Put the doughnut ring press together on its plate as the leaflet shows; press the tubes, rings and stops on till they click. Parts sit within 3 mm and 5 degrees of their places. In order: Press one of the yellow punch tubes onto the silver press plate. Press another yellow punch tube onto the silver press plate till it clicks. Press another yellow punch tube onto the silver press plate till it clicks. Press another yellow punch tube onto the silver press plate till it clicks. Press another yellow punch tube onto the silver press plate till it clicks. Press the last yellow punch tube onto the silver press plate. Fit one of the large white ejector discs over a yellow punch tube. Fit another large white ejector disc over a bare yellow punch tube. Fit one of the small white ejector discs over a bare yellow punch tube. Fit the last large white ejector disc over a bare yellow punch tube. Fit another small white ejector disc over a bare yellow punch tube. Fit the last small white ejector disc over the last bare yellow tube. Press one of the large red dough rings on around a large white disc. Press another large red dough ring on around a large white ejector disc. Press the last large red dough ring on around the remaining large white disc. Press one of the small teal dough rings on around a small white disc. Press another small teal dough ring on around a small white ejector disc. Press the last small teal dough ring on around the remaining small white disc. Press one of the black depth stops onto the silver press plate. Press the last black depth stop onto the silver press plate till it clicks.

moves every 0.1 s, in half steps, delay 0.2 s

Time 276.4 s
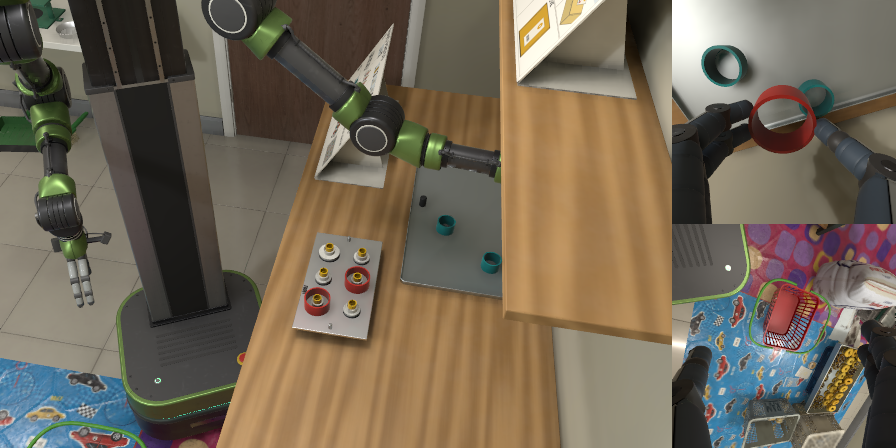C546 R361806493510594467529466411126t500425646i512574647m488574647e335724573 L620772515501600500557500582052t500534645i512466647m488466647e530709526

L364494491501520502500
L361494503499520503500
L362494514499520503500
L363494517501520502500
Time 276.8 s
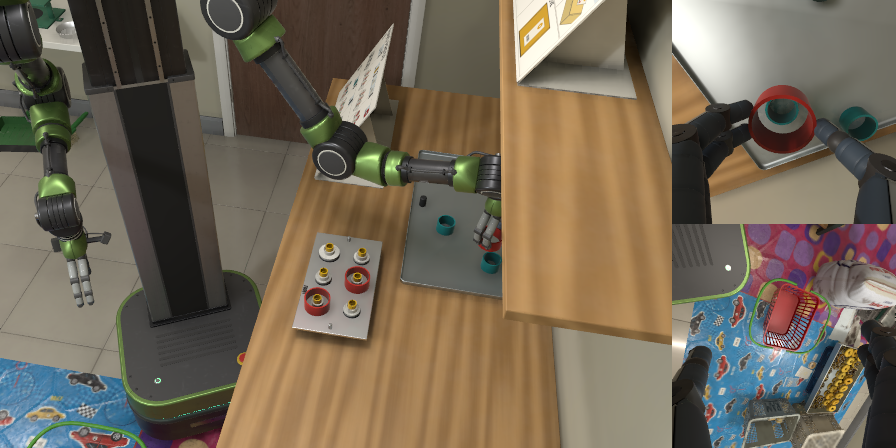C546 R361806493510594467529466411126t500425646i512574647m488574647e335724573 L599770509501600500566499575052t500534645i512466647m488466647e511727527

L365494521501520502500
L365496521500520500500
L363498522501520502500
L364498519501520502500
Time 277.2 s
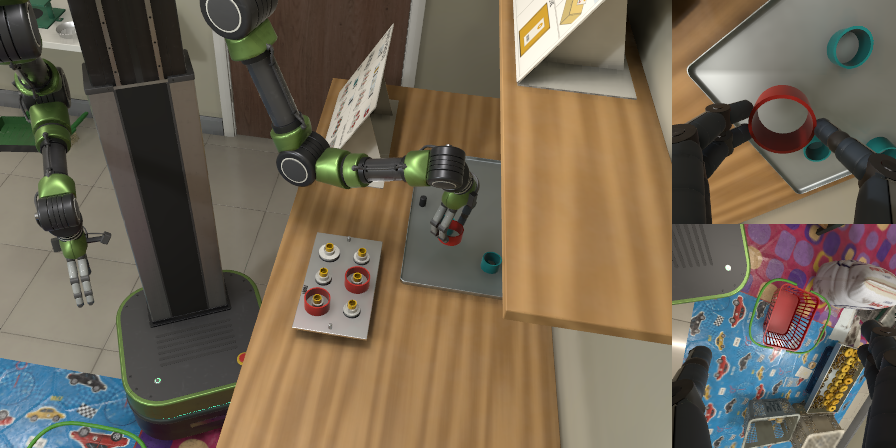C546 R361806493510594467529466411126t500425646i512574647m488574647e335724573 L575769512501600500575500566052t500534645i512466647m488466647e491740534

L364498515501520502500
L364498510501520502500
L363500502501520502500
L363500491501520502500
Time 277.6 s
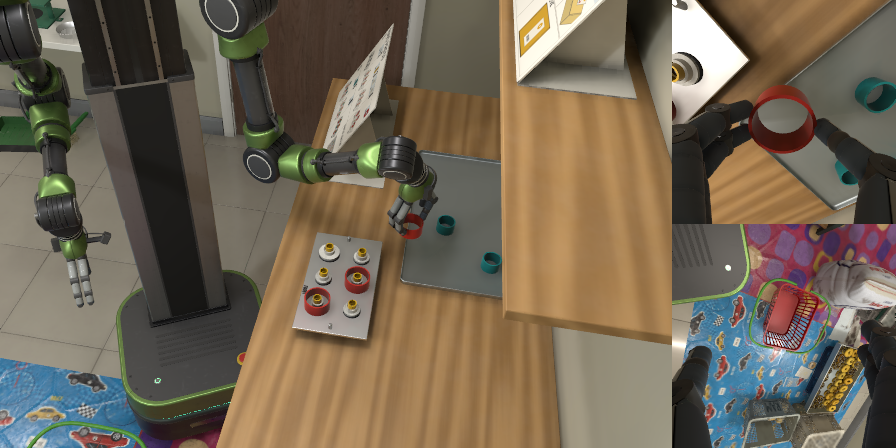C546 R361806493510594467529466411126t500425646i512574647m488574647e335725572 L552768516501600500582500557052t500534645i512466647m488466647e471746542

L364502480501520502500
L368504469500520500500
L376510457500518500500
L385514448499518503500
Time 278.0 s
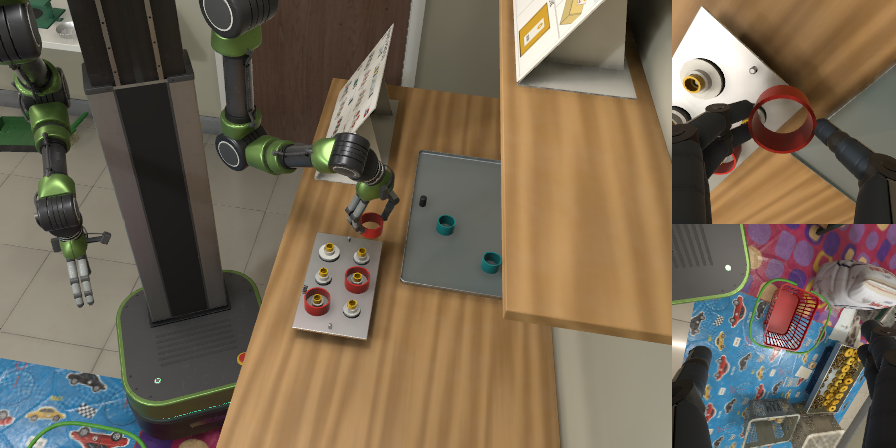C546 R361806493510594467529466411126t500425646i512574647m488574647e335725572 L528768514501600500589499546052t500534645i512466647m488466647e453746553

L409520453499514503500
L436522465499510503500
L466518478
hold
